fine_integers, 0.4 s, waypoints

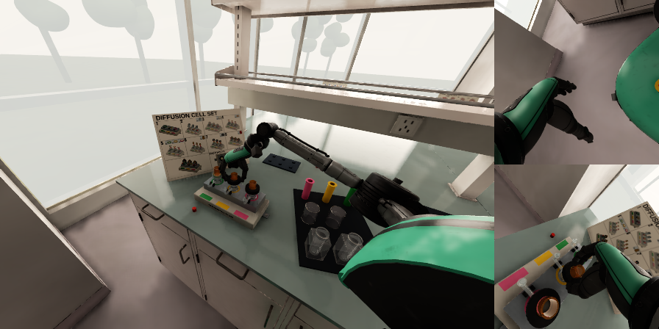R 554 -283 964, 0 -1 -100, 68 73 -1, 44, tips 15 17 124, 24 76 125, 6 77 125, -9 40 63, -21 39 57. L 131 312 419, -13 16 -98, -99 7 14, 96, tips 15 12 123, 21 -106 124, 4 -106 125, -13 -107 122, -28 -104 102. Base. Head -32 28. Camera 121 -48 1344, 70 -47 -54, -53 -85 5
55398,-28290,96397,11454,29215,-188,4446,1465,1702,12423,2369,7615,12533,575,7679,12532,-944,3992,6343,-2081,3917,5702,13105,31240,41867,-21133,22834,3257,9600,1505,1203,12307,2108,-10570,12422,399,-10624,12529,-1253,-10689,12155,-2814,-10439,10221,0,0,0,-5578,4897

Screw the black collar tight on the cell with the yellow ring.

55500,-28237,96362,23076,21316,17,2988,1671,4176,11837,2256,6282,12334,602,6335,12140,-938,3985,5859,-2081,4021,5367,13111,31232,41869,-21134,22833,3264,9600,1501,1201,12308,2111,-10566,12423,400,-10620,12530,-1255,-10689,12155,-2816,-10437,10223,-6,17,0,-5578,4897
